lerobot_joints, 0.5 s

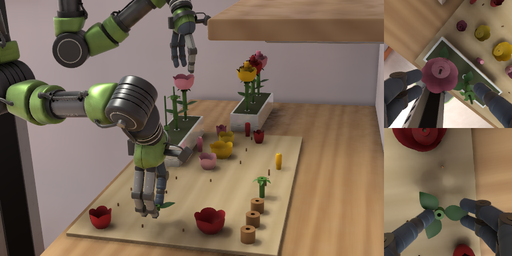R joints 19 2 96 38 -105 83, 460 -286 61, 0 -3 -100, -7 -100 3, 32, tips 0 -26 146, 12 24 147, -12 23 147. L joints 14 -9 137 38 -106 130, 388 230 229, 0 0 -100, 59 -81 0, 66, tips 0 42 146, 12 -41 146, -12 -41 146. Torso joints 768. Base. Camera 798 -1203 546, -25 91 -32, 97 26 -4
{"right_j1.pos": 19.0, "right_j2.pos": 1.9, "right_j3.pos": 96.1, "right_j4.pos": 38.4, "right_j5.pos": -105.4, "right_j6.pos": 83.0, "right_grip.pos": 25, "right_thumb_x.pos": 0.0, "right_thumb_y.pos": -25.8, "right_thumb_z.pos": 145.5, "right_index_x.pos": 11.5, "right_index_y.pos": 23.6, "right_index_z.pos": 146.6, "right_middle_x.pos": -11.5, "right_middle_y.pos": 22.8, "right_middle_z.pos": 146.6, "left_j1.pos": 14.0, "left_j2.pos": -9.0, "left_j3.pos": 136.7, "left_j4.pos": 38.1, "left_j5.pos": -105.9, "left_j6.pos": 130.2, "left_grip.pos": 52, "left_thumb_x.pos": 0.0, "left_thumb_y.pos": 42.1, "left_thumb_z.pos": 145.6, "left_index_x.pos": 11.5, "left_index_y.pos": -40.6, "left_index_z.pos": 146.3, "left_middle_x.pos": -11.5, "left_middle_y.pos": -40.5, "left_middle_z.pos": 146.5, "t1.pos": 767.7, "forward.pos": 0.0, "left.pos": 0.0, "turn_left.pos": 0.0}

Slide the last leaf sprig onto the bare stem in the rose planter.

{"right_j1.pos": 3.9, "right_j2.pos": -3.7, "right_j3.pos": 115.2, "right_j4.pos": 40.1, "right_j5.pos": -107.1, "right_j6.pos": 102.8, "right_grip.pos": 13, "right_thumb_x.pos": 0.0, "right_thumb_y.pos": -22.8, "right_thumb_z.pos": 144.9, "right_index_x.pos": 11.5, "right_index_y.pos": 21.8, "right_index_z.pos": 145.7, "right_middle_x.pos": -11.5, "right_middle_y.pos": 20.3, "right_middle_z.pos": 146.1, "left_j1.pos": 3.9, "left_j2.pos": 0.5, "left_j3.pos": 131.5, "left_j4.pos": 37.7, "left_j5.pos": -107.9, "left_j6.pos": 134.9, "left_grip.pos": 53, "left_thumb_x.pos": 0.0, "left_thumb_y.pos": 42.6, "left_thumb_z.pos": 145.6, "left_index_x.pos": 11.5, "left_index_y.pos": -41.0, "left_index_z.pos": 146.3, "left_middle_x.pos": -11.5, "left_middle_y.pos": -40.9, "left_middle_z.pos": 146.5, "t1.pos": 767.7, "forward.pos": -0.1, "left.pos": 0.2, "turn_left.pos": 0.0}
